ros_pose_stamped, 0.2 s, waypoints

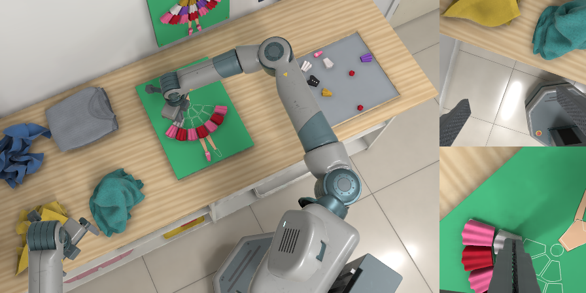R 668 -237 845, 0 0 -100, 23 -97 0, 3. L 560 324 1104, 0 0 -100, 0 -100 0, 128. Base. Camera 118 228 2479, 21 -27 -94, -81 -59 -1
right_pose: {position: {x: 0.6679, y: -0.2372, z: 0.8447}, orientation: {x: -0.993, y: -0.118, z: 0.002, w: 0.001}}
right_gripper: {position: 0.0029}
left_pose: {position: {x: 0.5597, y: 0.3239, z: 1.1043}, orientation: {x: 1.000, y: 0.001, z: -0.001, w: 0.000}}
left_gripper: {position: 0.1280}
base: {forward: 0.0000, left: 0.0000, turn_left: 0.000}

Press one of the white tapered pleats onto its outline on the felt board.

right_pose: {position: {x: 0.6679, y: -0.2375, z: 0.8653}, orientation: {x: -0.993, y: -0.116, z: 0.003, w: 0.002}}
right_gripper: {position: 0.0065}
left_pose: {position: {x: 0.5605, y: 0.3234, z: 1.1039}, orientation: {x: 1.000, y: 0.001, z: -0.001, w: 0.000}}
base: {forward: 0.0000, left: -0.0003, turn_left: 0.000}
